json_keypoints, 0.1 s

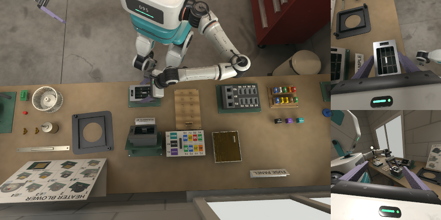R 320 -276 340, 14 99 -7, 93 -16 -33, 128. L 464 141 90, 28 -49 -83, -87 -50 0, 88. Base. Camera 689 396 1095, -19 -10 -98, -46 89 0
{"right": {"points": [303.3, -394.3, 348.8, 251.3, -264.3, 364.9, 389.0, -287.3, 316.0]}, "left": {"points": [430.5, 199.6, 189.2, 416.7, 113.8, 90.4, 510.6, 167.3, 89.9]}, "base": [0.0, 0.0, 0.000]}

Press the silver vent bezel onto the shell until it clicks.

{"left": {"points": [430.2, 199.5, 185.1, 420.7, 116.1, 86.3, 506.1, 164.8, 85.8]}}
